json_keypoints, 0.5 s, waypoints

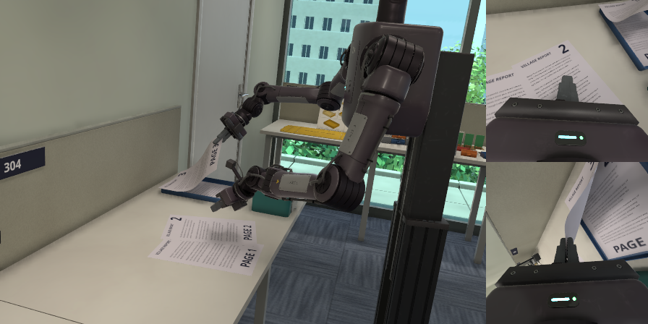R 550 -490 209, 58 45 -67, -54 -41 -74, 2. L 487 -105 83, 65 -40 -65, -53 -85 0, 0. Base. Camera 305 1292 602, 7 -97 -25, -99 -10 9
{"right": {"points": [480.4, -544.4, 290.4, 556.0, -485.6, 217.4, 544.4, -494.5, 201.4]}, "left": {"points": [409.1, -56.7, 160.5, 481.4, -113.2, 82.6, 491.9, -96.2, 82.5]}, "base": [0.0, 0.0, 0.000]}

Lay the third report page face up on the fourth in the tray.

{"right": {"points": [401.7, -576.0, 174.5, 480.2, -522.5, 100.4, 468.8, -530.0, 85.7]}, "left": {"points": [408.6, -56.8, 160.7, 480.6, -113.8, 82.7, 491.8, -95.7, 82.7]}, "base": [-0.1, 0.0, 0.000]}
